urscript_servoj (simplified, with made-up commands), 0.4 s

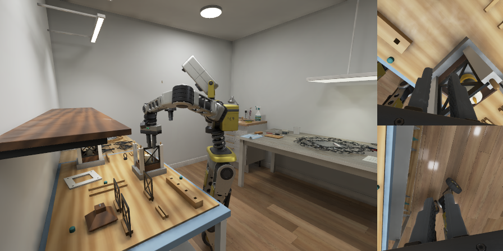R joints 134 81 -116 121 -75 102 -106, 329 -349 291, 0 0 -100, -56 -83 0, 14. L joints 117 48 -119 111 -75 76 -63, 414 208 214, -1 0 -100, 87 -49 0, 23. Torso joints 482. Base. Camera 262 1139 486, -6 -98 -17, -100 6 -1
right: servoj([2.3414, 1.4210, -2.0190, 2.1098, -1.3117, 1.7823, -1.8547])
right: rq_move(222)
left: servoj([2.0506, 0.8353, -2.0823, 1.9300, -1.3112, 1.3329, -1.1063])
left: rq_move(203)
set_torso([0.482])
set_base([0.000, 0.000, 0.0000])

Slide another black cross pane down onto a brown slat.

right: servoj([2.3398, 1.4206, -2.0205, 2.1108, -1.3137, 1.7802, -1.8539])
left: servoj([2.0331, 1.0092, -2.1577, 1.8886, -1.3930, 1.3189, -0.7365])
left: rq_move(196)
set_base([0.000, 0.000, -0.0002])
